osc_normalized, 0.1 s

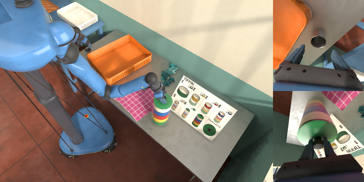R 467 -570 290, 31 -28 -91, 68 73 1, 32. L 399 397 127, 28 16 -94, -48 88 1, 87. Base. Camera -77 -970 1298, 36 46 -81, 78 -63 -1

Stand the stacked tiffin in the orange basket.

[0.044, 0.086, 0.057, -0.010, -0.014, 0.042, 1.00, 0.000, 0.000, 0.000, 0.000, 0.000, 0.000, -0.85, 0.000, 0.000, 0.000]
